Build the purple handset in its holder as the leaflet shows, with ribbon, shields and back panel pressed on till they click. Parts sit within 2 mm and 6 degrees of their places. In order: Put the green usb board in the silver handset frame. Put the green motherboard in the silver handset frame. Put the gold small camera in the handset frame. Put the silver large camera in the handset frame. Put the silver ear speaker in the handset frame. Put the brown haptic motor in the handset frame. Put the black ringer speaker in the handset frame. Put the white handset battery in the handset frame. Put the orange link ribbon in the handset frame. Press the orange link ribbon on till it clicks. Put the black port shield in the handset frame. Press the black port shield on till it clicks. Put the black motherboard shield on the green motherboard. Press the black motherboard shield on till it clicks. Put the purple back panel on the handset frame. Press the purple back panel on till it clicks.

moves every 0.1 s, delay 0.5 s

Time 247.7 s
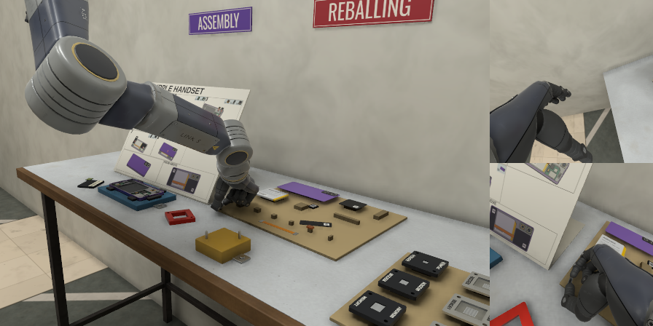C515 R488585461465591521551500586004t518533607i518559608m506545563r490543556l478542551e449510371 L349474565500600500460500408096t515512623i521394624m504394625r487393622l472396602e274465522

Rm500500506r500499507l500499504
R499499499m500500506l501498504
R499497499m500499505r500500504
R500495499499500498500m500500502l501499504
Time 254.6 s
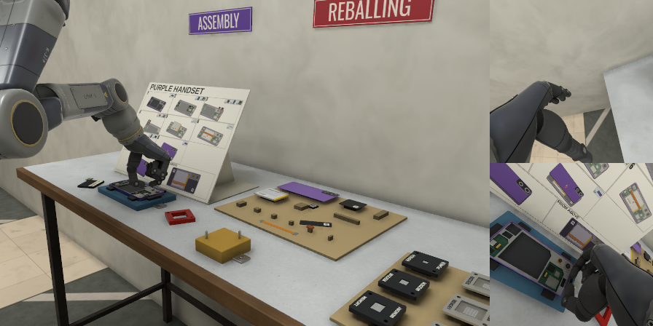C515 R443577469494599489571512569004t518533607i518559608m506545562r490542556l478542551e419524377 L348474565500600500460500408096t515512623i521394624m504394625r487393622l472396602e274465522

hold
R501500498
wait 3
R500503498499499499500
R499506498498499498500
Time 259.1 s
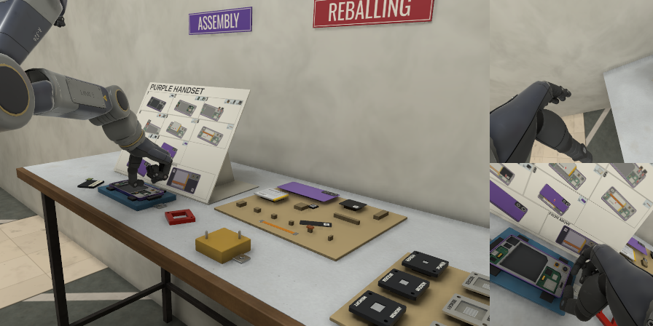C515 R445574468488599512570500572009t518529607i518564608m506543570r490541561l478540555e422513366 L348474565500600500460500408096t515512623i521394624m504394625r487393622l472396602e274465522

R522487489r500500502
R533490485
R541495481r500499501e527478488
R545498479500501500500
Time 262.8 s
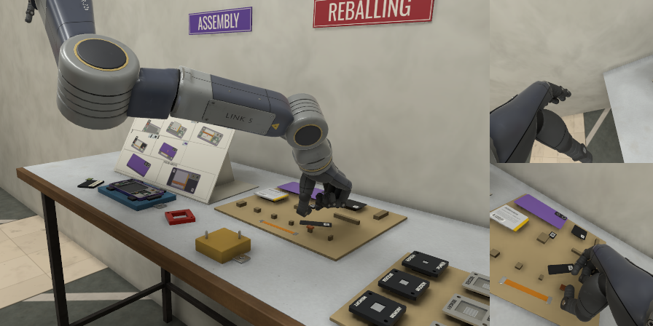C515 R535575429488598513572500570009t517530606i518564608m506543574r490540566l479539559e454509374 L349474565500600500460500408096t515512623i521394624m504394625r487393622l472396602e274465522

hold
hold
Rt500504500i500496500
Rt500505500
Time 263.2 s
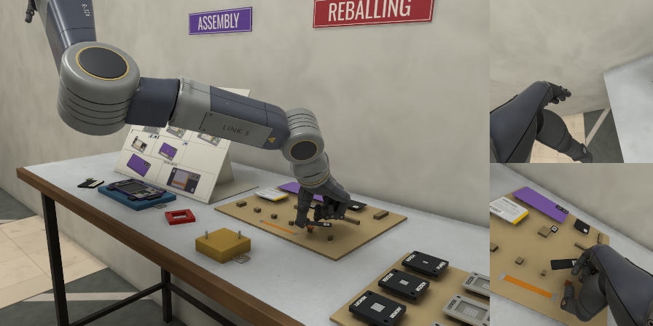C515 R534581429488598513573500568009t517530606i518564608m506543574r490540566l479539559e453512376 L349474565500600500460500408096t515512623i521394624m504394625r487393622l472396602e274465522

Ri500495500
Ri500495500
Ri500495500
Rt500501500i500495500
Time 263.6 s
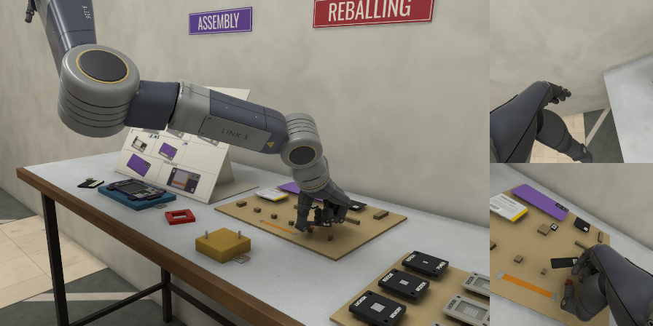C515 R534583429489599513574500567009t517530606i518564608m506543574r490540566l479539559e453512376 L349474565500600500460500408096t515512623i521394624m504394625r487393622l472396602e274465522

Rt501502500i501495500
Rt501503500i501495500
Rt500499499i500499499
Rt500502498i500497498m500500499r500500499l500501499
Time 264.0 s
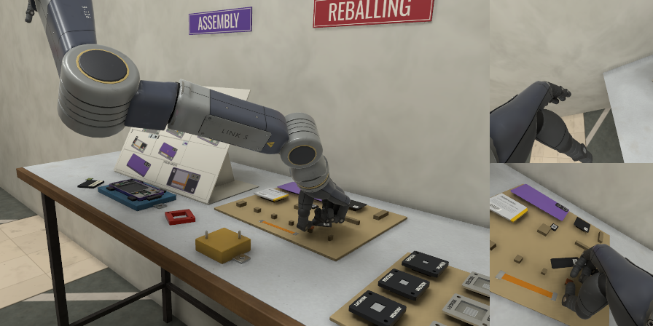C515 R534583429489599513574500567001t517535606i518559608m506543574r490540566l479539559e453512376 L349474565500600500460500408096t515512623i521394624m504394625r487393622l472396602e274465522

Rt500504497i500496497m500500497r500500497l500500497
R499499499l501500497
R499497499t501505498i501495498m500500497r500500497l501501497
R499494500m500500497r500500497l501501497
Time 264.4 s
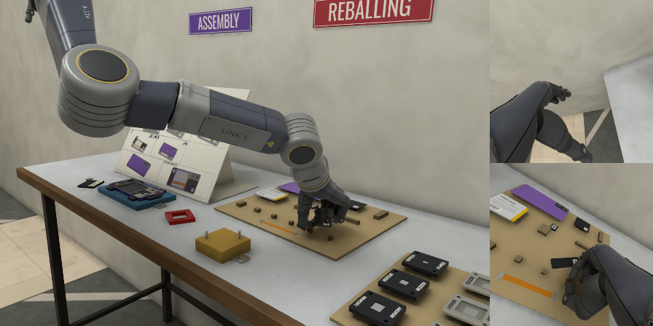C515 R534582429489599513574500567000t518535607i519555609m506543574r490540566l479539559e453512376 L349474565500600500460500408096t515512623i521394624m504394625r487393622l472396602e274465522

R499492500m500500497r500500497
R499490499t500506497i501495497m500500497r500500497l500500498
R500489499
R500489499m500500497r500501497l500500498
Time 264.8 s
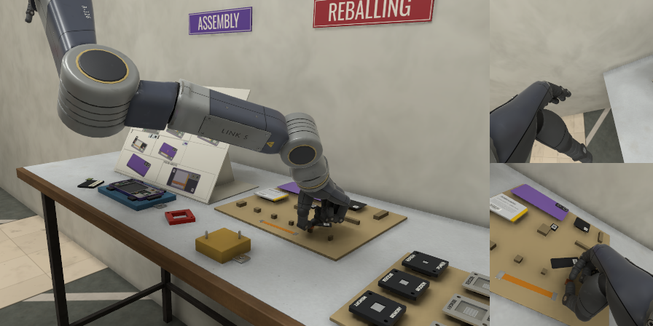C515 R534582428489599513574500567000t517535606i519555608m506544572r490540564l479539557e453512376 L349474565500600500460500408096t515512623i521394624m504394625r487393622l472396602e274465522

R499490499
R499493500
Rm500500497r499501499l500501499
hold
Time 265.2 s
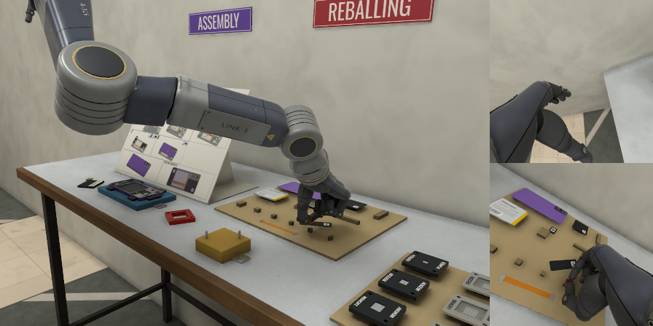C515 R534579428489599513574500567000t518535607i519554609m507544568r490540560l479540554e453511375 L349474565500600500460500408096t515512623i521394624m504394625r487393622l472396602e274465522

hold
R489489504m500501499r500501499l500501499
R476481510500500498500
R463483516500500497500
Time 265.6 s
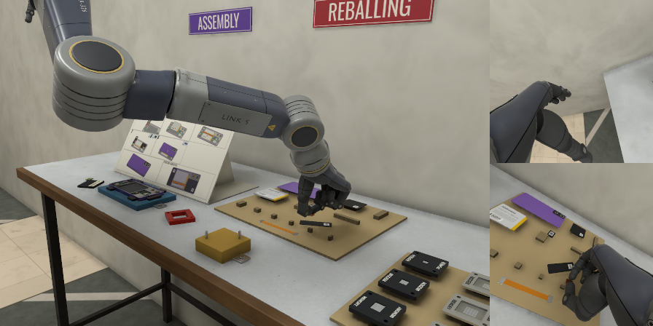C515 R534576429489599513574500567000t517535607i519554609m507544565r491541557l479540552e453510373 L349474565500600500460500408096t515512623i521394624m504394625r487393622l472396602e274465522

R453490520500500497500
R450496523500500497500
R450499524500501497500
R450500524500501497500
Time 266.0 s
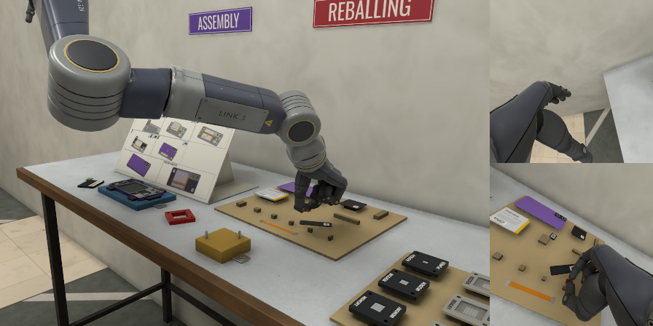C515 R531573430489599513574500567000t517535607i519554609m507544563r490542557l478541551e451509372 L349474565500600500460500408096t515512623i521394624m504394625r487393622l472396602e274465522

R450499523500500497500
R450499522500500498500
R451500522500500498500
R451500524500500497500
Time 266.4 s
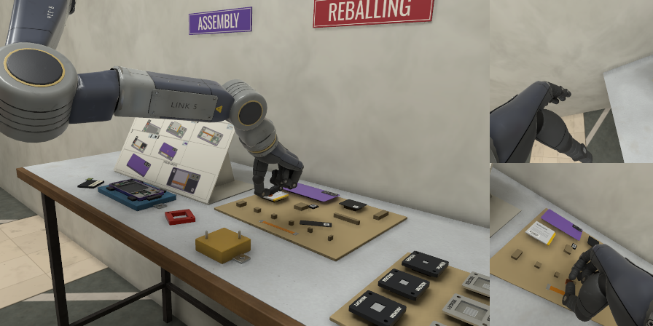C515 R512569439494599512574496567000t517535607i519554609m507545563r490542556l478542551e437512368 L348474565500600500460500408096t515512623i521394624m504394625r487393622l472396602e274465522

R451500525500500497500e468502507
R452501527499500498500e472502508
R454501529499500498500
R455500531500500497500
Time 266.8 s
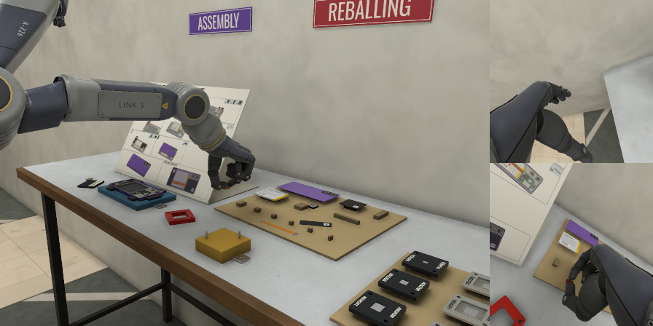C515 R490569450499599513575492566000t517535607i519554609m507545563r490542556l478542551e418518370 L349474565500600500460500408096t515512623i521394624m504394625r487393622l472396602e274465522

R455500531500500497500
R455500531500500497500
R455500532500500497500
R455501532500500497500
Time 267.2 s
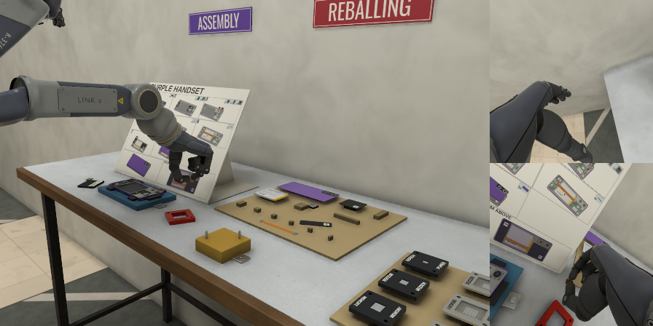C515 R469569462504599512575489565000t517535607i519554609m507545563r490542556l478542551e403519374 L348474565500600500460500408096t515512623i521394624m504394625r487393622l472396602e274465522

R456501532500499497500e502511515
R458505531500499497500e509514516
R461510528500500497500
R470517521
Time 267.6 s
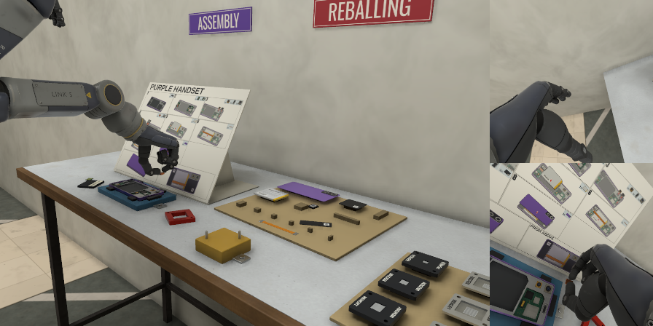C515 R450569476510599512575485564000t517535607i519554609m507545563r490542556l478542551e393520380 L348474565500600500460500408096t515512623i521394624m504394625r487393622l472396602e274465522

R480520514501500499500
R490516506
R497509501
hold
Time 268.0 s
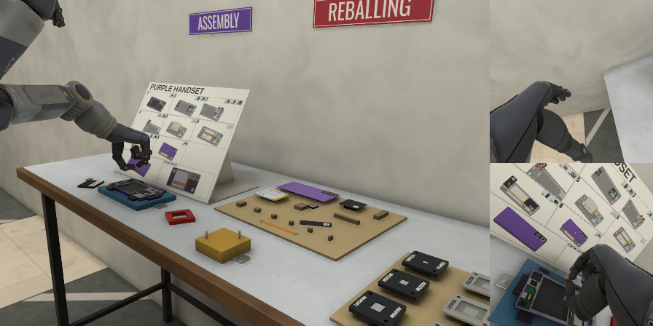C515 R434570488514598511574482565000t517535607i519554609m507545563r490542556l478542551e393525387 L348474565500600500460500408096t515512623i521394624m504394625r487393622l472396602e274465522

hold
hold
hold
hold
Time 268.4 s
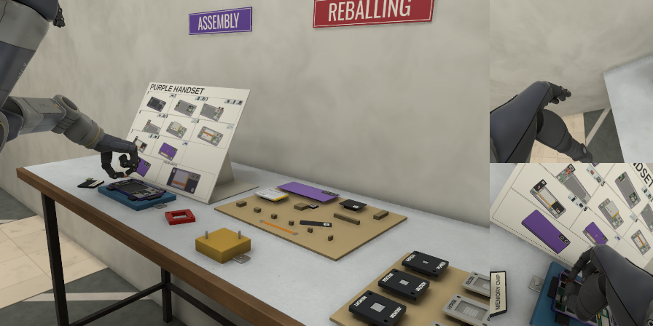C515 R424578496517598512574479564000t517535607i519554609m507545563r490542556l478542551e396529393 L348474566500600500460500408096t515512623i521394624m504394625r487393622l472396602e274465522

R501500498
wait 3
R501504499499500499500
R502507500498500498500
R502506500
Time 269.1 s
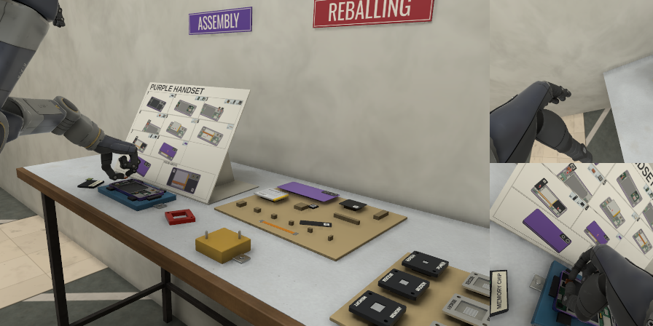C515 R424578496517598512574480564000t517535607i519554609m507545563r490542556l478542551e396529393 L348474565500600500460500408096t515512623i521394624m504394625r487393622l472396602e274465522

R501504499
hold
hold
R499500498t501505498r500501499
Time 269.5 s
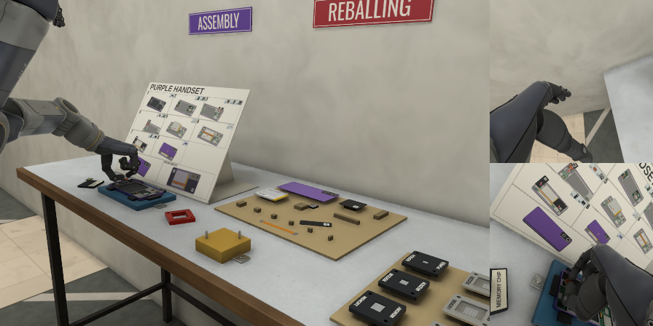C515 R424579495518598511574480565000t517535607i519554609m507545563r490542556l478542551e396529393 L348474565500600500460500408096t515512623i521394624m504394625r487393622l472396602e274465522

R498500497500500501500
R500500498497501505500
R501501499495501509500
R502501500495501511500
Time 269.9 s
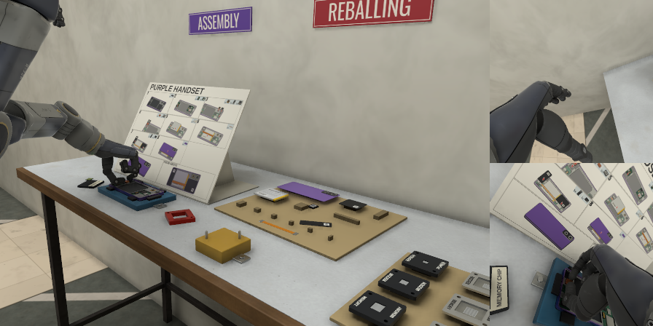C515 R425581496518598510574479565000t517535607i519554608m507545563r490542556l478542551e397529394 L348474565500600500460500408096t515512623i521394624m504394625r487393622l472396602e274465522

R502501500495501511500
R501501500497501507500
R500501500
R501501500503500503500
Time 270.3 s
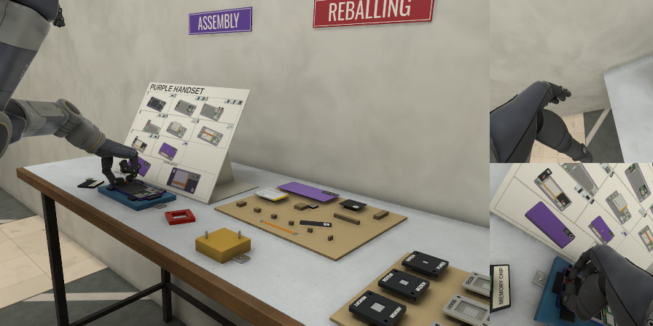C515 R424581495514599507575485564000t517535607i519554608m507545563r490543556l478542551e396529394 L348474565500600500460500408096t515512623i521394624m504394625r487393622l472396602e274465522

R501501499506500506500
R501501498508500508500
R501501498508500508500
R501501498505500505500
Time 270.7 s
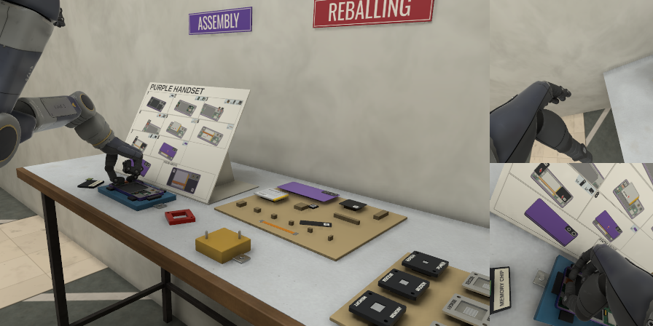C515 R424581495501600501577498564000t518535607i519555608m507545563r490543556l478542551e397531398 L348474566500600500460500408096t515512623i521394624m504394625r487393622l472396602e274465522

hold
hold
Rt501504498i501496497
Rt500501499i500499499
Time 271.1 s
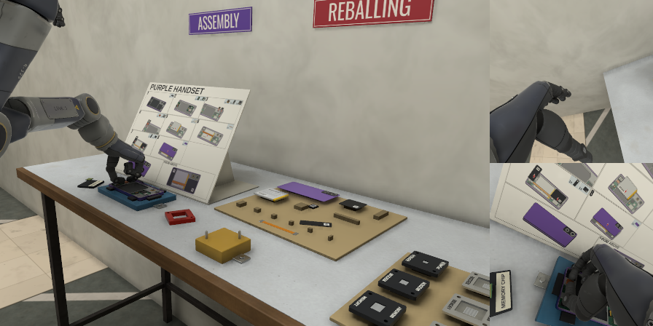C515 R424582496492599510577500564000t517535607i519554608m507545563r490543556l478542551e395530396 L348474565500600500460500408096t515512623i521394624m504394625r487393622l472396602e274465522

Rt500499500i500501500
Rt500498500i500502500
Rt500496500i500504500
Rt500494501i499505500
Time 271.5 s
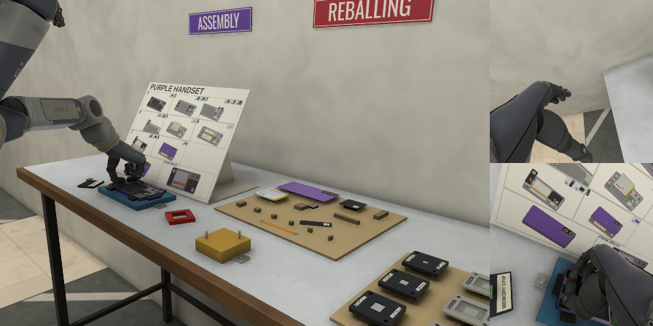C515 R424582496489599513577500564000t517535607i519554608m507545563r490543556l478542551e394529394 L348474565500600500460500408096t515512623i521394624m504394625r487393622l472396602e274465522

R501500499t500493500i499509500m500499505r500498504l500499504
Rt500499500i498509500m500498507r500499503l500499503
Rm500498508r500498507l501498506
R500498499t500503500i499505501m500500506r500499504l500499503
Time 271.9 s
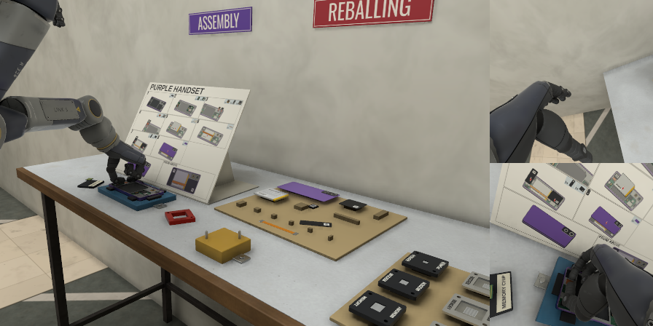C515 R424582496489599513577500564001t517534606i519555608m507545563r490543556l478542551e394529394 L348474565500600500460500408096t515512623i521394624m504394625r487393622l472396602e274465522

R501496499t500501500i499503501m500501505
R502491498i500500501r500500502l500500502
R502486497i500497500r500500502
R503483495
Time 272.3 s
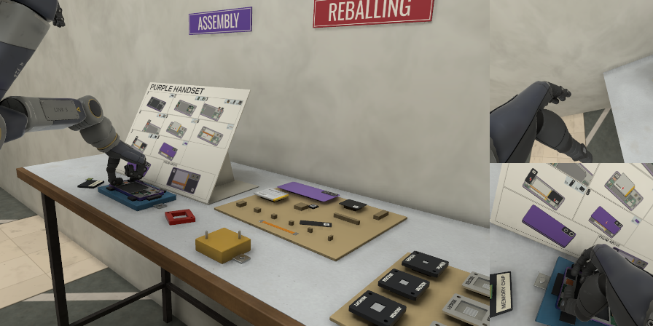C515 R424582496489599513577500564009t517529606i518564607m507543568r490541559l478541553e394529394 L348474565500600500460500408096t515512623i521394624m504394625r487393622l472396602e274465522

R503482495i500497500r500500502l501500502
R502489496i500498500r500500502
hold
R501500499
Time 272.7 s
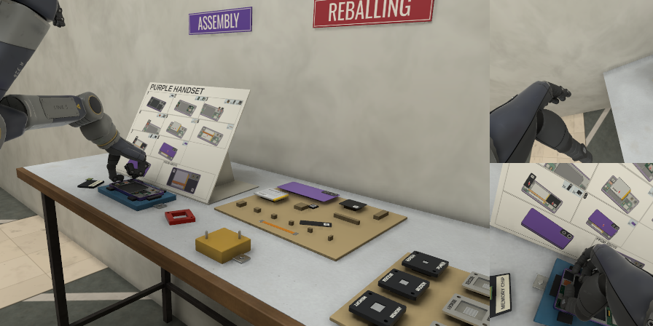C515 R424579495489599513577500564009t517531606i517567608m507544574r490540563l478540557e394528394 L348474565500600500460500408096t515512623i521394624m504394625r487393622l472396602e274465522

hold
hold
hold
R512492493500505500500t500497500i500502500
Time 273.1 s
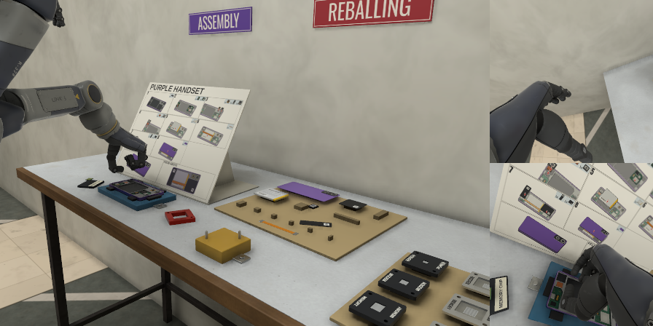C515 R425573494489599513577500564007t517531606i518563608m507544574r490540566l479539559e393528393 L348474565500600500460500408096t515512623i521394624m504394625r487393622l472396602e274465522

R525485486500510500500
R536488479500514500500t500498500
R543495475500517500500
R547498474501518500500
R547499474500518500500
R547500474500518500500e501505511
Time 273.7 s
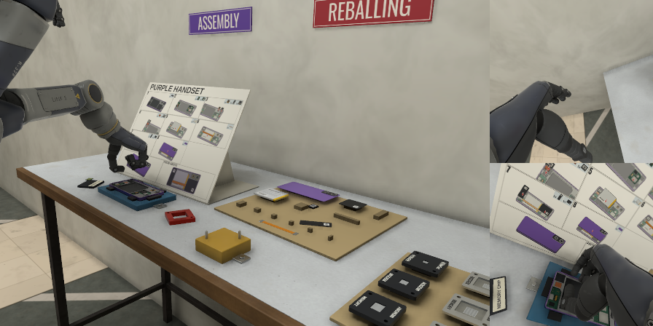C515 R427572493489599513579500562008t517530606i518563608m507544574r490540566l479539559e393528393 L348474565500600500460500408096t515512623i521394624m504394625r487393622l472396602e274465522

R548500474500518500500e507508511
R547500474500518500500
R547500474500519499500
R547500473500519499500
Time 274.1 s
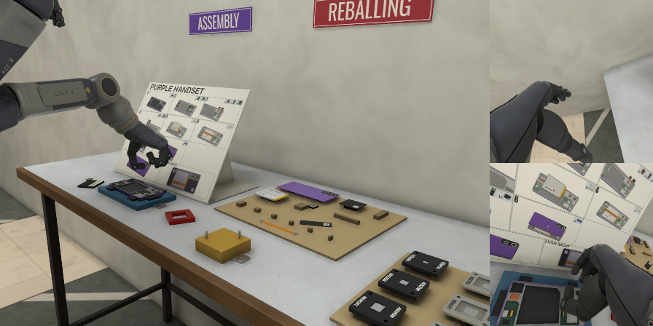C515 R445569483493598516591500541011t517529606i518565608m507544574r490540566l479539559e389526394 L348474565500600500460500408096t515512623i521394624m504394625r487393622l472396602e274465522

R547500474500518500500
R546500474499518500500
R547500474499518500500
R547500475500518500500
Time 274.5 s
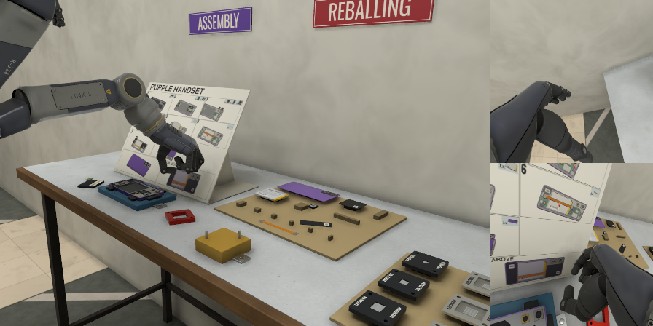C515 R466569473497598518599501515011t517529606i518565608m507544574r490540566l479539559e390529400 L348474565500600500460500408096t515512623i521394624m504394625r487393622l472396602e274465522

R548500478500518499500
R550500485500518499500
R551499494500518500500
R551499506500519500500
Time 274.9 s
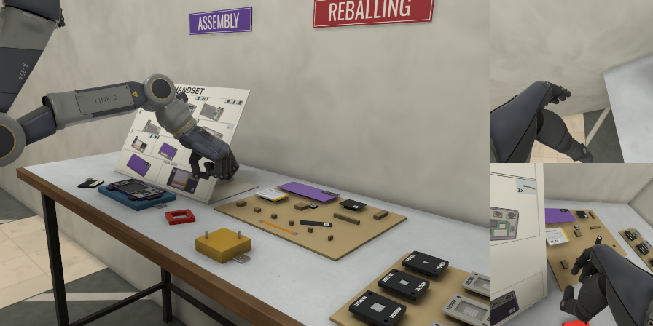C515 R486569461502598517599500487011t517529606i518565608m507544574r490540566l479539559e397534409 L348474565500600500460500408096t515512623i521394624m504394625r487393622l472396602e274465522

R549500515499519500500
R547503519499517499500
R543507519500516499500
R533513514500514500500
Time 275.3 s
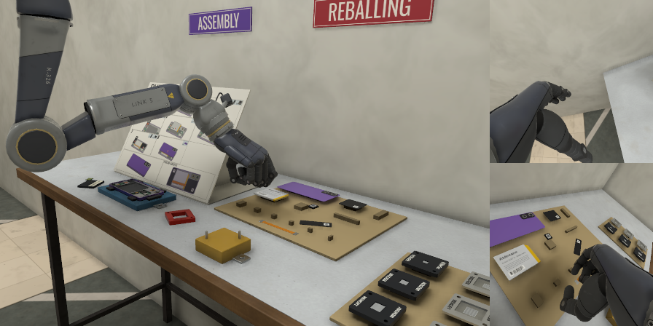C515 R508569452507598516592500460011t517529606i518565608m507544574r490540566l479539559e412538419 L348474565500600500460500408096t515512623i521394624m504394625r487393622l472396602e274465522

R522517509500511500500
R510515504500506499500
R502508501
R499503499
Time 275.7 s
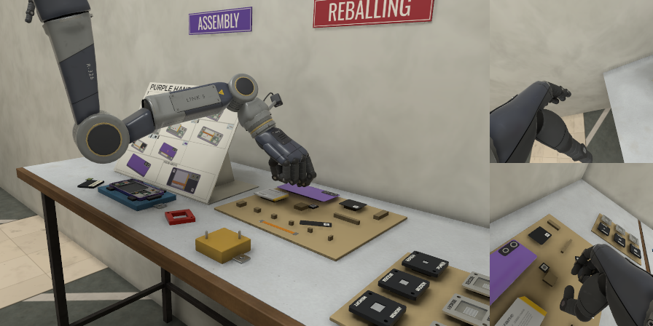C515 R528570456510599514579501439011t517529606i518565608m507544574r490540566l479539559e436536430 L349474565500600500460500408096t515512623i521394624m504394625r487393622l472396602e274465521

hold
hold
hold
R500508500501501500500
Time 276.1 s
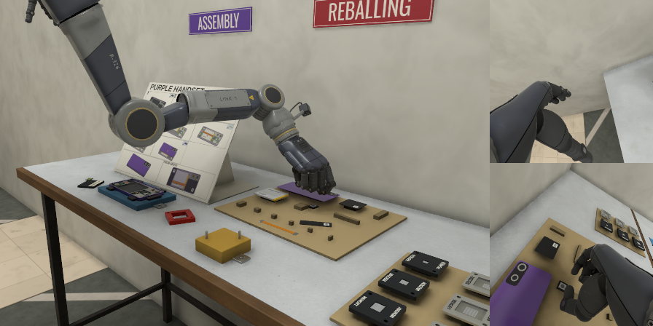C515 R541576462513599511565500424011t517529606i518565608m507544574r490540566l479539559e448531437 L349474565500600500460500408096t515512623i521394624m504394625r487393622l472396602e274465521

R501515501
R501515501500501500500
R500512500
R500508499
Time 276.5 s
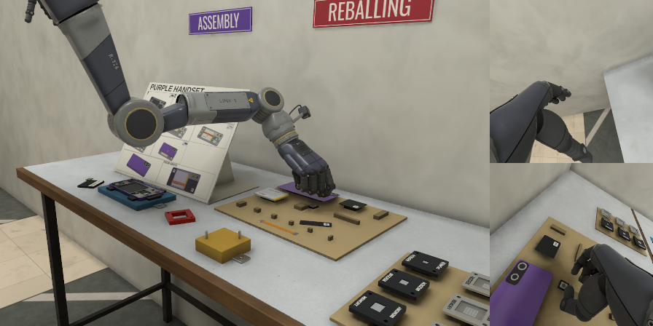C515 R541577462513598511566500425011t517529606i518565608m507544574r490540566l479539559e447531437 L348474565500600500460500408096t515512623i521394624m504394625r487393622l472396602e274465521

R499504499
R499502499
hold
hold
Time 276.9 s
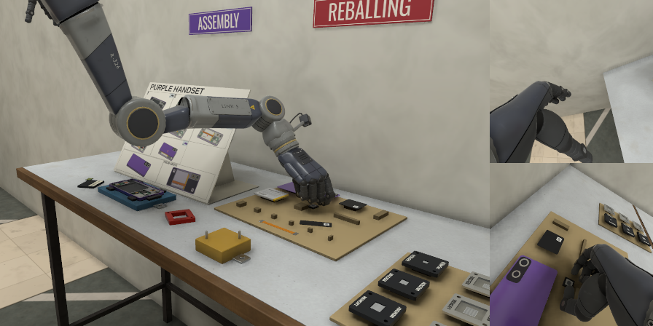C515 R541583463513598511564500424011t517529606i518565608m507544574r490540566l479539559e448531438 L349474565500600500460500408096t515512623i521394624m504394625r487393622l472396602e274465521

R500499499t500504500i500495500
Rt500505500
Ri501494500
Ri501494500
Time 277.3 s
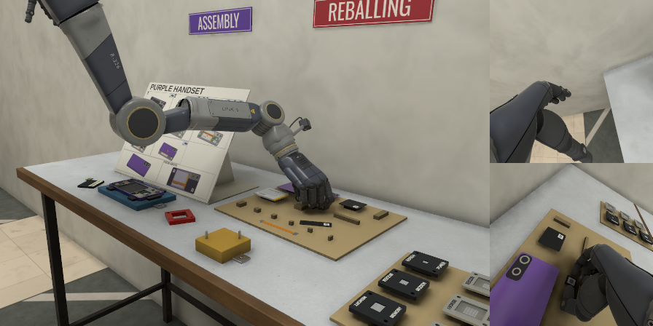C515 R541585463513598511564500423011t517529606i518565608m507544574r490540566l479539559e448531438 L349474565500600500460500408096t515512623i521394624m504394625r487393622l472396602e274465521

Rt500499500i500499499
Rt500500499i500497498m500500499r500500499l500500499
Rt501503497i501496496m500500497r500500497l500500497
Ri501496498
Rt501505498i501495498m500500497r500500497
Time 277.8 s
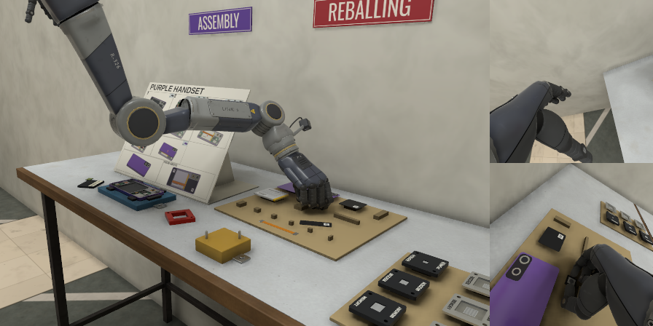C515 R541585463513598511564500424005t517532607i518561608m507544574r490540566l479539559e448531438 L349474565500600500460500408096t515512623i521394624m504394625r487393622l472396602e274465521

R500498499t500504498m500500497r500500497l501501498
R500497499m500500497l501501498
R499494499m500500497r500500497l501501498
R499492499m500500497r500500497l500500498
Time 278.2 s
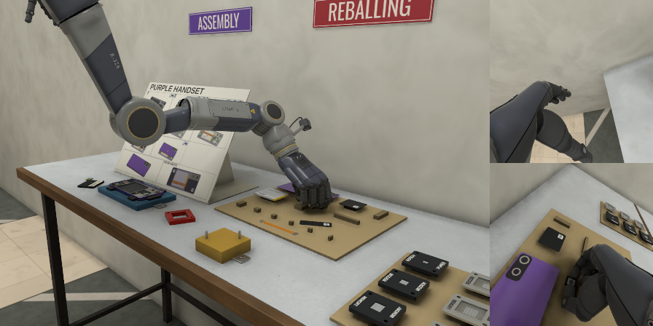C515 R541585463513598511564500423005t517531607i518559608m507544574r490540565l479539559e448531438 L349474565500600500460500408096t515512623i521394624m504394625r487393622l472396602e274465521

R499491500
R500489500m500500497r500501497l500500498
R500488499
R500490499
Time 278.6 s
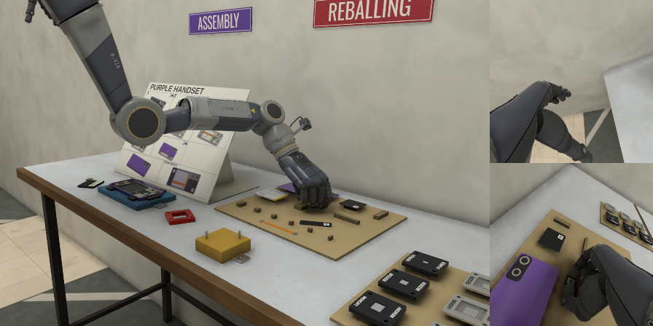C515 R542585463513598511564500424005t518532607i518560608m507544570r490540561l479540556e448531438 L349474565500600500460500408096t515512623i521394624m504394625r487393622l472396602e274465521

R500494499m500501498r499501499l500501499
R500497499
hold
Rr500502499
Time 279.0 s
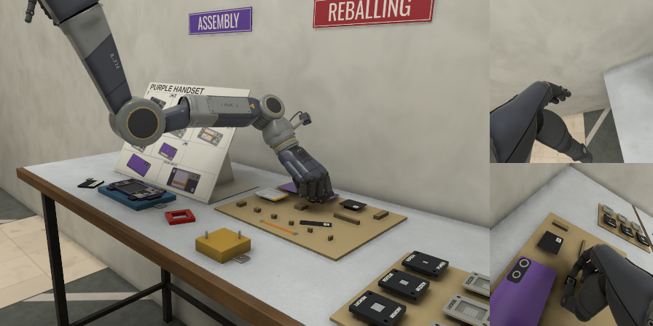C515 R541581463513598511564500424005t518532607i518560608m507544566r491540558l479540553e448531438 L349474565500600500460500408096t515512623i521394624m504394625r487393622l472396602e274465521

R498498499500499500500
R490488496499495500500
R480478492499490501500
R468479487498486501500
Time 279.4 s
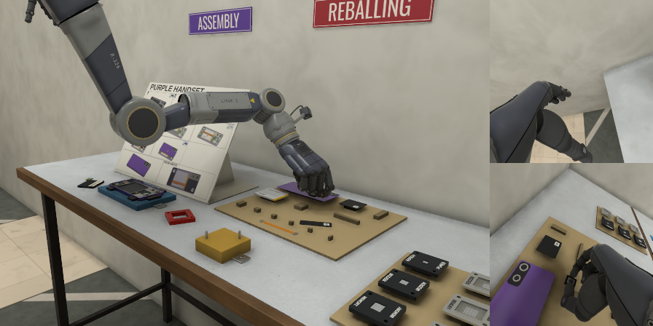C515 R541578463513598512564500424005t518532607i518560608m507545563r490542556l478541552e448531438 L349474565500600500460500408096t515512623i521394624m504394625r487393622l472396602e274465521

R458485484498483500500
R453492483498482500500
R452497483497482500500
R452500484497482500500
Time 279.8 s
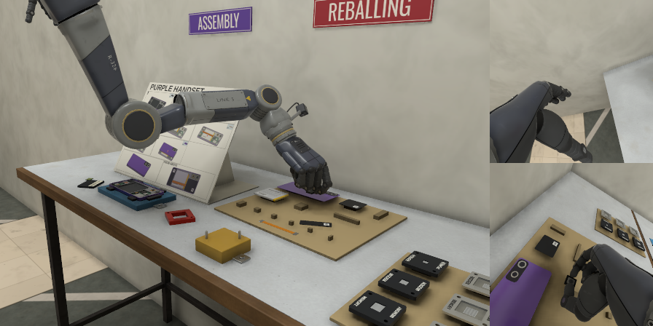C515 R540576462513599511567500426005t518532607i518560608m507545563r490543556l478542551e446532437 L349474565500600500460500408096t515512623i521394624m504394625r487393622l472396602e274465521

R452500487498482499500
R452500496498482499500
R451500505498482499500
R453500515498482500500e465489478
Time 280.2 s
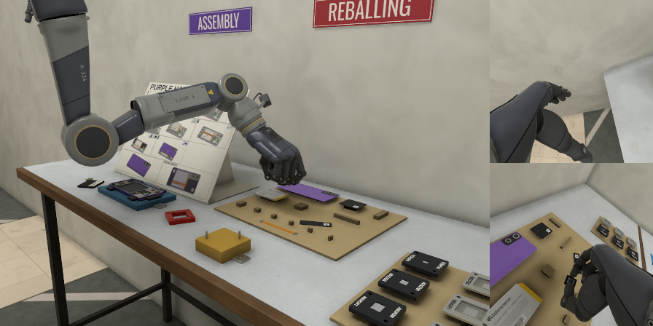C515 R520569455509599511585498447005t518532607i518560608m507545563r490543556l478542551e429538427 L348474565500600500460500408096t515512623i521394624m504394625r487393622l472396602e274465521

R456500523498482500500e474489481
R459500526498483499500
R459500527498482498500
R458500527498482499500
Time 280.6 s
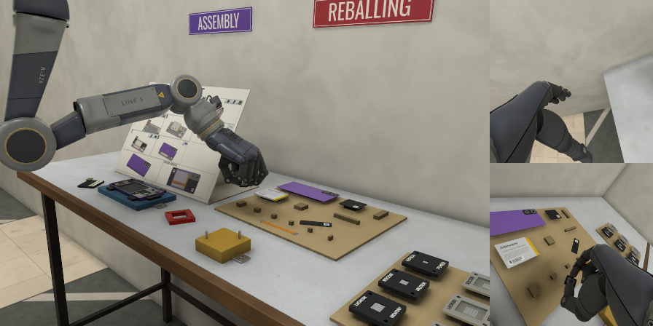C515 R501569451508599509595495469005t518532607i518560608m507545563r490543556l478542551e406537415 L348474565500600500460500408096t515512623i521394624m504394625r487393622l472396602e274465522

R458500527499482499500
R459500528499482499500
R458501528499482498500
R458501527499482498500
